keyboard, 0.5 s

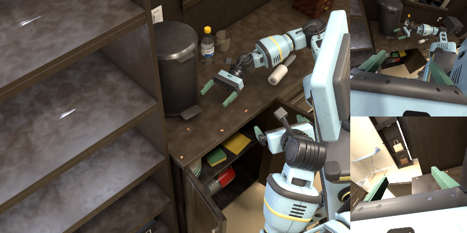R 86 1224 1134, -68 19 -71, -70 12 70, 110. L 232 890 711, -8 53 85, 97 -14 18, 110. Camera 1812, -5 76 65, 100 6 0

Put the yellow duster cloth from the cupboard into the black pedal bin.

R> d80 f79 s35 e11 j3 L> a2
